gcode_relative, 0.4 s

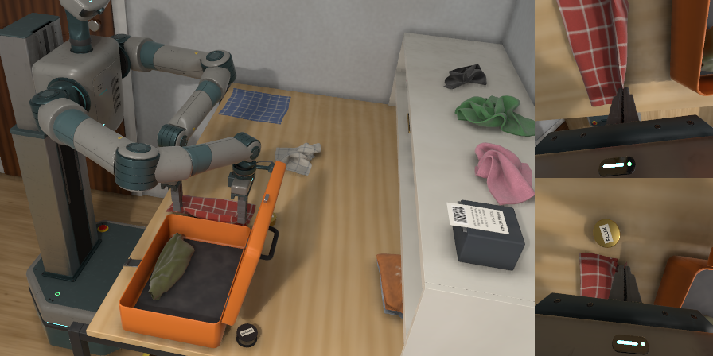R 637 -222 33, 0 0 -100, 0 -100 0, 2. L 429 -217 33, 1 7 -100, 0 -100 -7, 2. Base. Camera 884 -1458 1068, -12 81 -57, 98 19 6

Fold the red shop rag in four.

T1 G91 G1 X-0.7 Y12.4 Z23.9 A0.0 B0.0 C0.0 S0.0
T2 G91 G1 X0.2 Y11.0 Z22.7 A-2.8 B0.0 C-0.1 S0.0
